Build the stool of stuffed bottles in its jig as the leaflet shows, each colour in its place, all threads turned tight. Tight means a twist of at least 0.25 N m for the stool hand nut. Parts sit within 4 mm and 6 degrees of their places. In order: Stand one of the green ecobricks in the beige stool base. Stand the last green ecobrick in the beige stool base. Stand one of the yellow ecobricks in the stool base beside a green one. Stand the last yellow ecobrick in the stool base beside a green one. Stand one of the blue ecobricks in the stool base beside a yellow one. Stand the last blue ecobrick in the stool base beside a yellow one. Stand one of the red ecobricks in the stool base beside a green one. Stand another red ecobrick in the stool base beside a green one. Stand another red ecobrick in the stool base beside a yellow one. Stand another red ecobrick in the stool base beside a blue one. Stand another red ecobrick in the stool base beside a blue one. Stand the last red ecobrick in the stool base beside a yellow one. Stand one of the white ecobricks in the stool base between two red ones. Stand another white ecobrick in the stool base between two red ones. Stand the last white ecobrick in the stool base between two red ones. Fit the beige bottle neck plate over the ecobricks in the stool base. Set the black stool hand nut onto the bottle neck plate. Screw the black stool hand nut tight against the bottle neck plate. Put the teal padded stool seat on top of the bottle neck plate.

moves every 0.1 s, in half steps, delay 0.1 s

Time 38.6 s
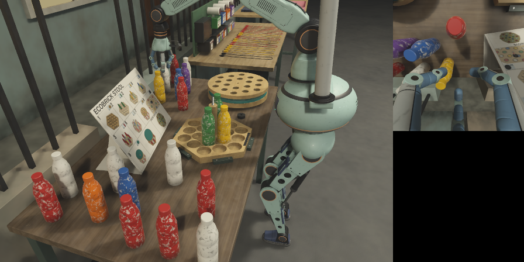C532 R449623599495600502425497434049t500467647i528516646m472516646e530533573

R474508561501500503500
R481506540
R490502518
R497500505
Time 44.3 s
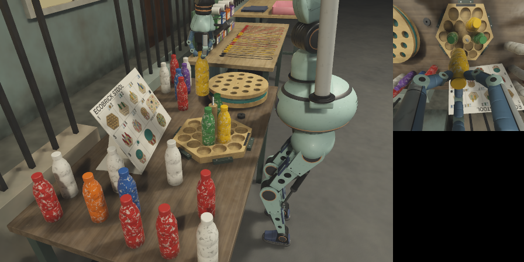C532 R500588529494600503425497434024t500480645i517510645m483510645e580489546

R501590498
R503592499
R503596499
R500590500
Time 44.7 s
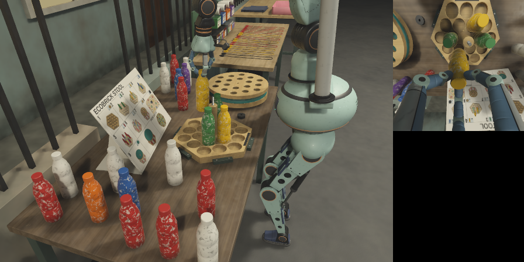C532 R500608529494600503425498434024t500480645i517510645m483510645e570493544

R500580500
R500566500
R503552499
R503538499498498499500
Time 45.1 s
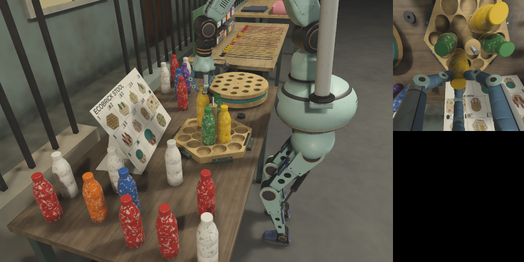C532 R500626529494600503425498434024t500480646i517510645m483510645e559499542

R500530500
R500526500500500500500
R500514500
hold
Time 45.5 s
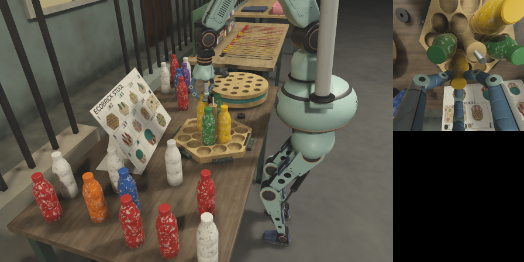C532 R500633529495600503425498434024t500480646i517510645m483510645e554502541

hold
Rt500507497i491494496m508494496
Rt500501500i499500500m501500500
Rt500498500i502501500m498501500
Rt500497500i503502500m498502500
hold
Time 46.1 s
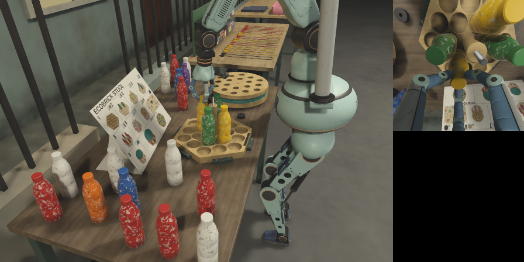C532 R500634529494600503425497434028t500478646i519511645m481511645e554503541

hold
hold
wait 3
R498474504t500493501i506503501m493503501
R495450513t500492500i507504501m492504501
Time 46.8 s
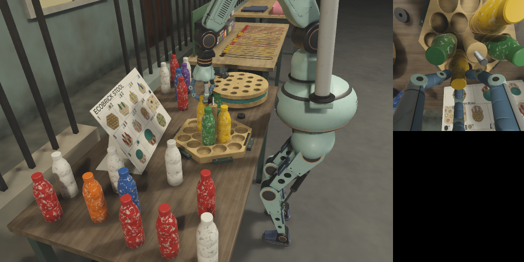C532 R500633529495600503425498434031t500476646i521512645m480512645e554503541

R486446543
R476456574t500496500i504503501m496502501
R468476592499500497500
R465494602
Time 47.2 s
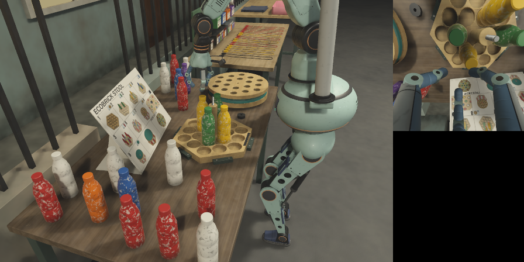C532 R496623540495600502425497434047t500468646i527516646m472516646e559499546

R465504602
R464506604501500498500i501500500
R464504604
R464504604501502498500
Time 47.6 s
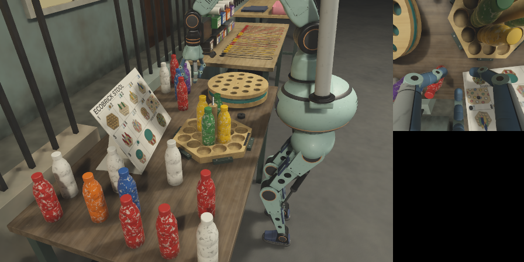C532 R488623563497600501425498434049t500467646i528516647m472516646e555502555

R464504604
R465504602500500500500
R465504602499500497500
R464504604
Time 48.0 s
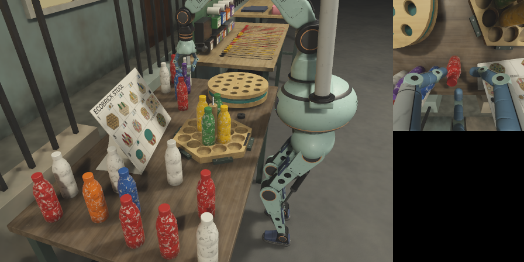C532 R480624586498600500425498434049t500467646i529516647m472516646e549508565

R464506604
R467506603
R470504593501500498500
R472502581
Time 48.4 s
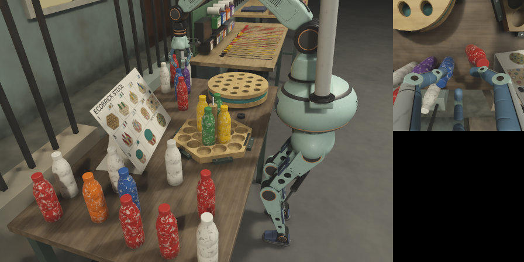C532 R473625608499600500425499434049t500467646i529516647m472516646e542518576

R478502561
R487502541
R493502521
R497502505500500500500
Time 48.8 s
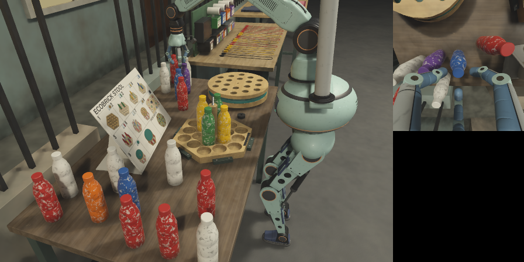C532 R469625620500600500425500434049t500467646i529516647m472516646e539527583

hold
hold
hold
R498514499
R494530499t500504500i495498500m504498500
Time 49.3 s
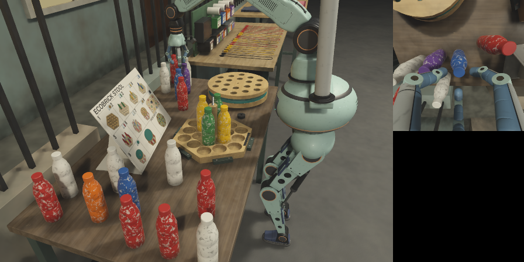C532 R468625620500600500425500434049t500467646i529516647m472516646e538528583

R494538499
R496538498t500504500i495498500m504498500
R500532500t500504500i496497500m504498500
R500526500t500504500i496497500m504498500
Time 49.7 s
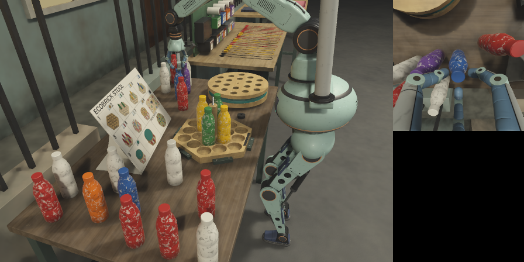C532 R467633620500600500425500434041t500471646i524515647m475514646e536532584

R500514500t500504500m504498500
R500504500t500501500i497498499m502499499
Rt500507498i490495496m509495496
Rt500502500i497498499m502498499
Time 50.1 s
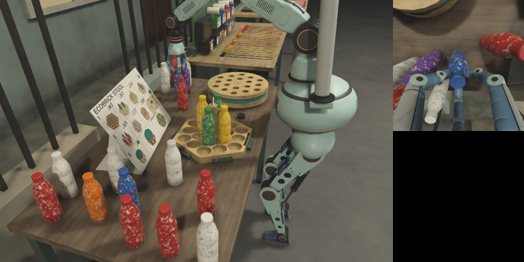C532 R467636620500600500425500434032t500475646i521512647m479512646e535533585

Rt500506498i492495497m508495497
R500500500t500511495i486492493m514492493
Rt500516493i481489489m519489490
Rt500515493
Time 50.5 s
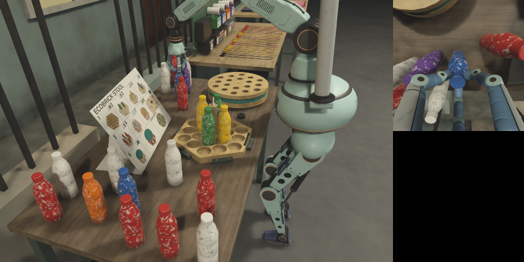C532 R467636620500600500425500434025t500478646i517510645m482510645e535533585

Ri483490490
hold
hold
R500474500
R502444496
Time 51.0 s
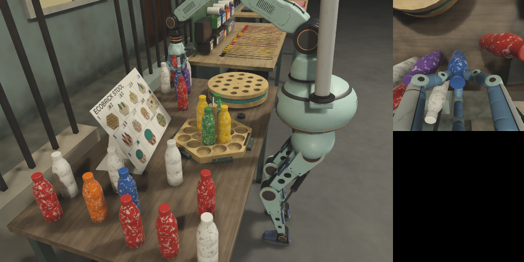C532 R467636620500600500425500434024t500479645i516509645m483510645e535533585

R510416490
R520404479
R531402467
R544412453
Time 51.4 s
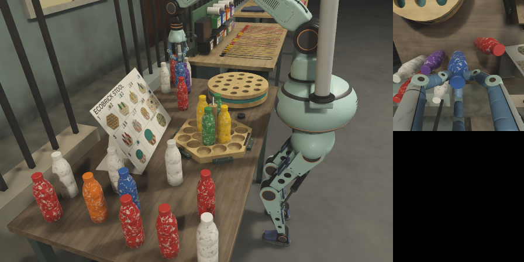C532 R470617617499600500425500434024t500479645i516509645m483510645e541523581

R554428443
R561438433
R566444429
R569448428
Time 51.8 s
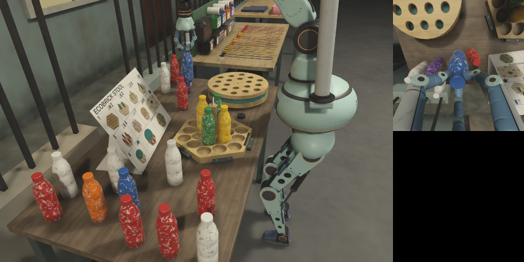C532 R483602604499600500425500434024t500479645i516509645m483510645e553507572

R566452424
R563456421
R562460415
R559462412
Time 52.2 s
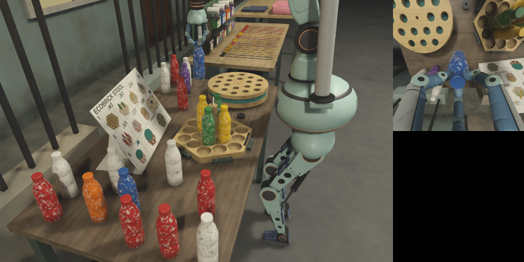C532 R497592587499600500425500434024t500479645i516509645m483510645e570494562

R557468408
R550474407
R546478402
R544484398
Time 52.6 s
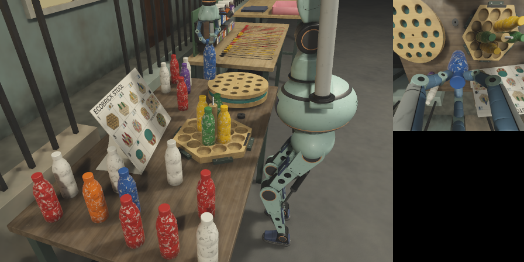C532 R510586567499600501425500434024t500479645i516509645m483510645e586488553

R540490397
R535492394
R534496391
R530498394
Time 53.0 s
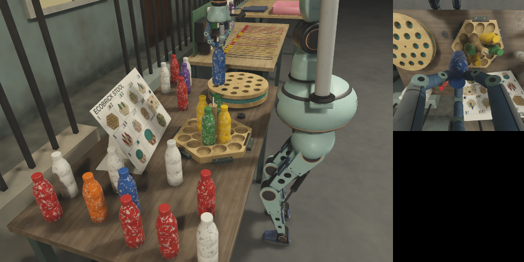C532 R518583544500600501425500434024t500479645i516509645m483510645e596486550

R526500401
R525500411
R518500433
R513500455
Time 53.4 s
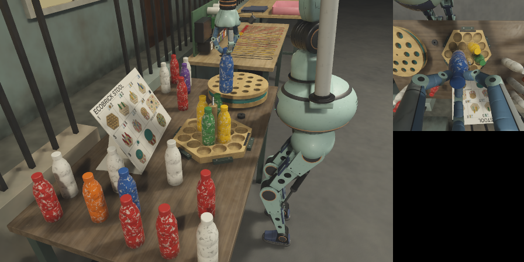C532 R525583525500600501425500434024t500479645i516509645m483510645e599485551

R506500476
R500500491500500500500
R498500499
hold
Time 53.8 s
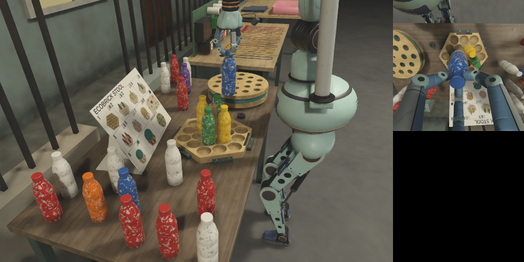C532 R526583520500600501425501434024t500479645i516509645m483510645e598485550

hold
R500520500
R501544498
R501566498
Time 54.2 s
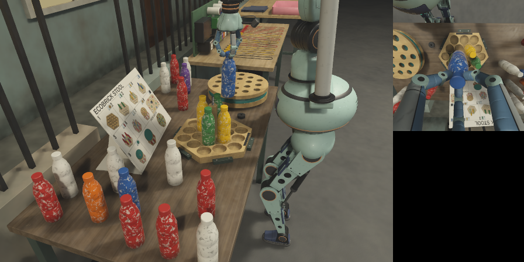C532 R526587520500600501425500434024t500479645i516509645m483510645e598485550

R501580498
R500590500
R502594501
R503594499
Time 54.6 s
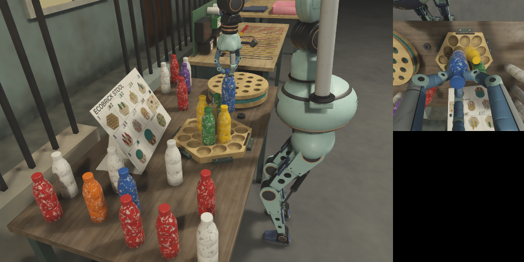C532 R526605520500600501425501434024t500479645i516509645m483510645e588487547

R501590498497498501500
R500582500
R502568501
R502550501
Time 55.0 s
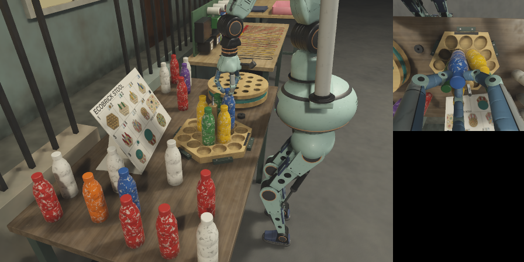C532 R526624520500600500425500434024t500479645i516509645m483510645e574492542

R502538501
R500530500
R500524500
R500514500
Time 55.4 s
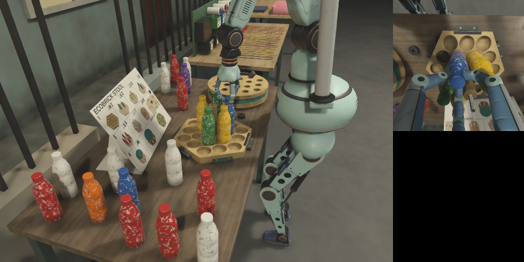C532 R526633520500600500425500434024t500479645i516509645m483510645e566495539

hold
Ri484489490
hold
R500502500t500510495i488492493m513492493
Rt500504499i496497498m505497498
Rt500499500i501501500m499500500
Rt500497500i502502500m498502500
Rm498501500
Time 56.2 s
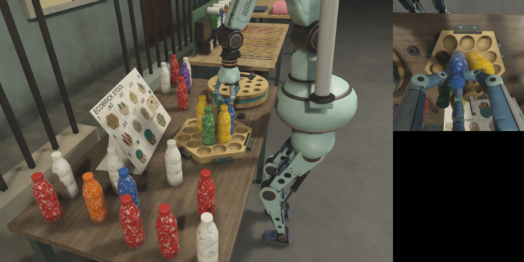C532 R526634520500600500425500434026t500478646i517510645m482510645e565496538

hold
Rt500501500
R500498500t500501500
hold
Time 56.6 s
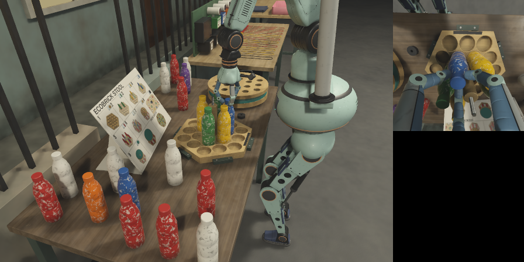C532 R526634520500600500425500434030t500475645i518511645m480512645e564496538

hold
hold
R500482500t500493501i508504501m494504501
R500462500t500492501i509505501m493504501
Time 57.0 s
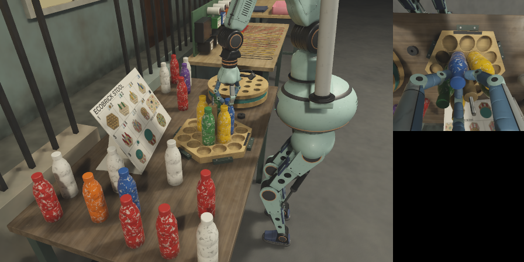C532 R526633520500600500425500434030t500476645i519511645m480512645e565496538

R500450500t500492501m493504501
R500448500i505503501m495502501
R500458500
R500472500
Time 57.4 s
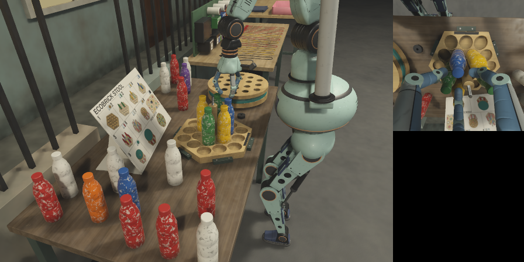C532 R526623520500600500425500434047t500468646i527516646m473516646e573492541

R498486499m499501500
R500496500
hold
R500500500
hold
B500503500
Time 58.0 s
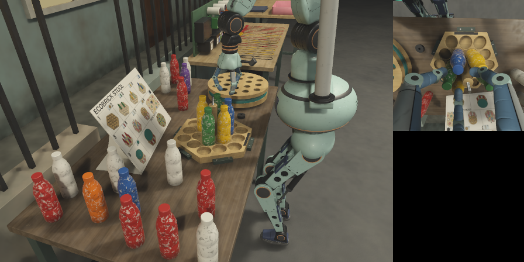C532 R526620520500600500425500434049t500468646i528517647m471517646e576491542

B500508500
B500514500
B500519500
B500524499
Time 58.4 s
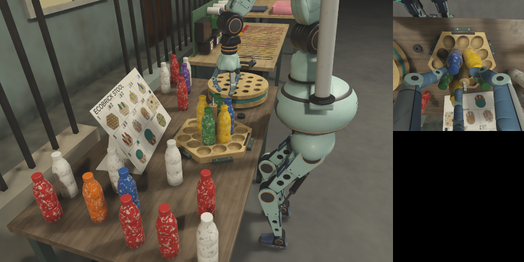C532 R525620516500600500425500434049t500467646i528517647m471517646e575491539

B500528499
B500532499
B500534500
B500535500
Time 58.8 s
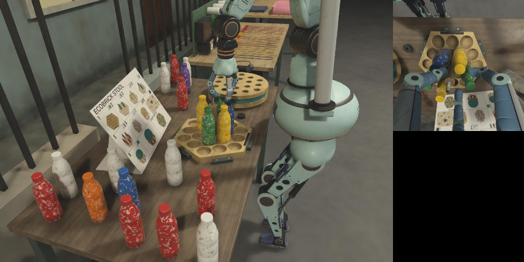C532 R520620504500600500425500434049t500467646i528517647m471517646e571491528

B500535499
B500535499
B500534500
B500531500
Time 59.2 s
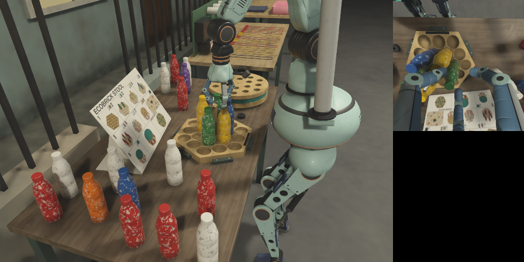C532 R515620490500600500425500434049t500467646i528517647m471517646e566491513

B500528499
B500524499
B500520500
B500515500
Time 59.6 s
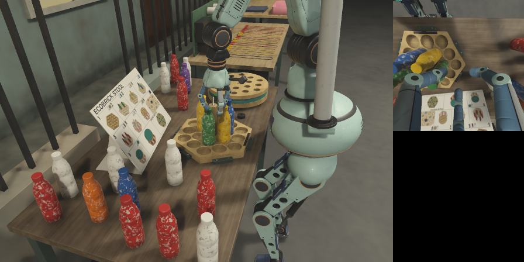C532 R511620478500600500425500434049t500468646i528517647m471517646e562491501

B500509500
hold
hold
hold
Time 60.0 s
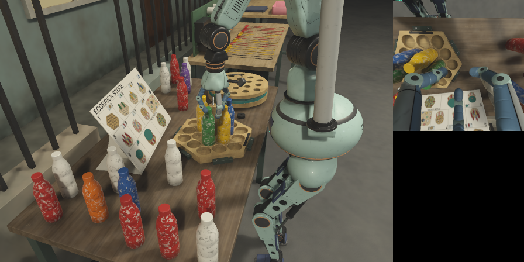C532 R510620475500600500425500434049t500467646i528517647m471517646e560491497

hold
hold
hold
hold
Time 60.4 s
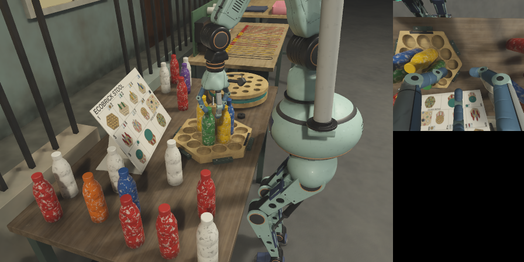C532 R510620475500600500425500434049t500467646i528517647m471517646e560491497

R482502483
R460504465
R437506448499500502500
R423506436
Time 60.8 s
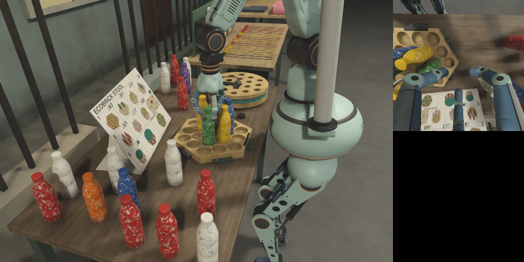C532 R504620470500600500425500434049t500467646i528517647m471517646e557492495

R421508432498500504500
R418508428
R418506428498500504500
R418508428
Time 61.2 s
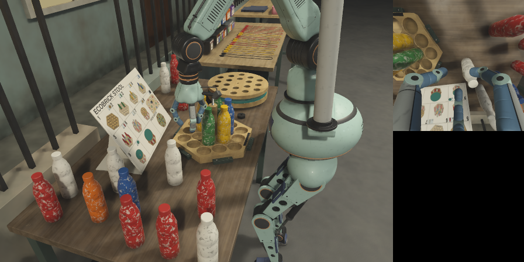C532 R486622455498600499425498434049t500467646i528517647m471517646e545499487

R419508431498500504500
R418508428
R419506431498500504500
R419508431
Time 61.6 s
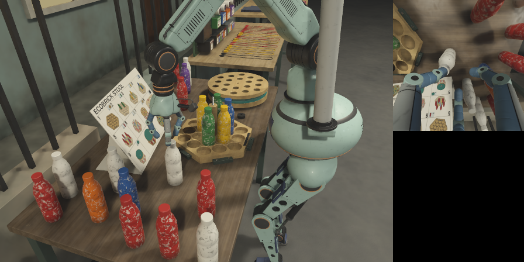C532 R468623439497600499425497434049t500467646i528517647m471517646e533511478

R419508431498500504500
R419508431497500505500
R423506436
R435504444498500504500
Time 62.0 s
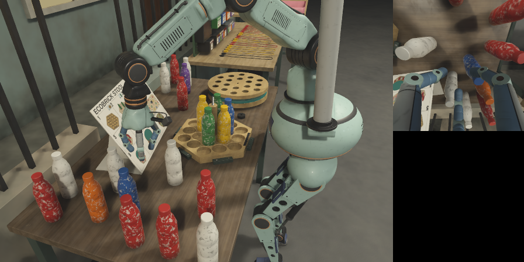C532 R451625424496600498425495434049t500467646i528517647m471517646e523526468

R450504457
R467502473498500504500
R484500487
hold
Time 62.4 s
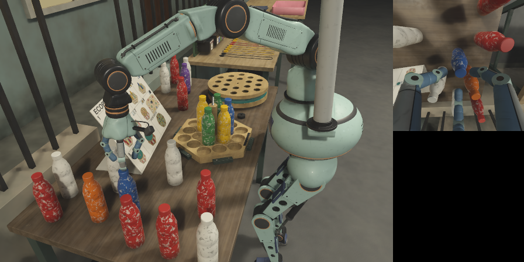C532 R441625416494600497425494434049t500467646i528517647m471517646e517541462

hold
hold
hold
R496516500
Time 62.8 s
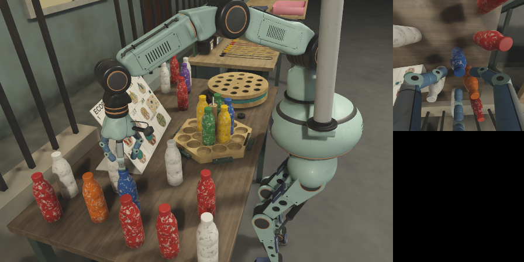C532 R441625415494600497425493434049t500467646i528517647m471517646e516542461

R492534498t500505500i496497500m504498500
R492540498
R495538497i496497500m508495500
R496532498t500505500i496497500m504497500
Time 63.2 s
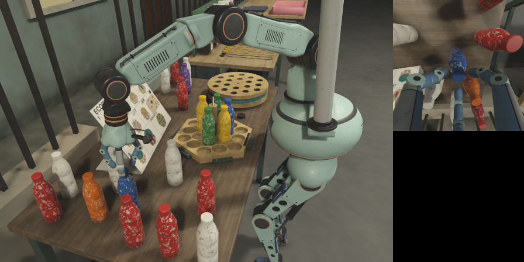C532 R440632415494600497425493434042t500472646i525514647m474515646e515546461

R498526499t500505500i496498500m504497500
R500514500t500501499i498499499m502499499
Rt500506498i491495497m510495497
Rt500503500i496498499m504498499
